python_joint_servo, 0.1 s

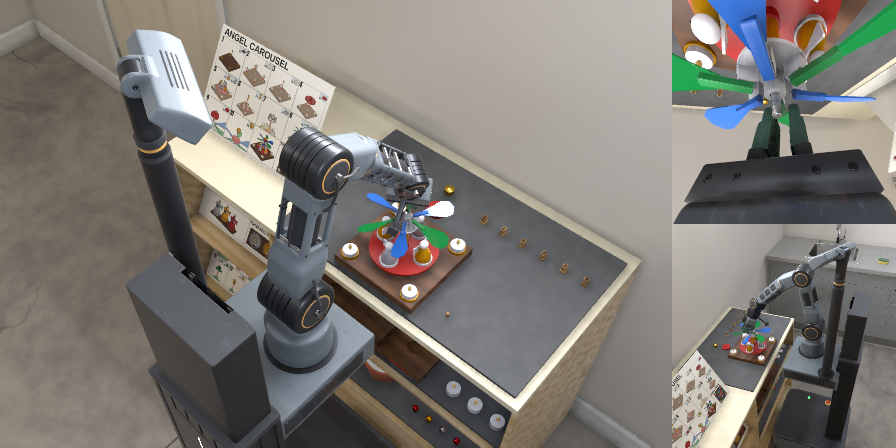R joints 0 7 129 37 25 -63, 465 45 178, 38 25 -89, -52 85 1, 15. Torso joints 496. Base. Camera -457 -639 1421, 46 46 -76, 69 -72 -2
arm.servo_j([0.004, 0.127, 2.258, 0.644, 0.429, -1.099])
arm.gripper.move(0.015)
torso.move(0.496)
base.move(0.000, 0.000, 0.000)

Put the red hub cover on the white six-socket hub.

arm.servo_j([-0.013, 0.100, 2.246, 0.581, 0.453, -1.004])
arm.gripper.move(0.055)
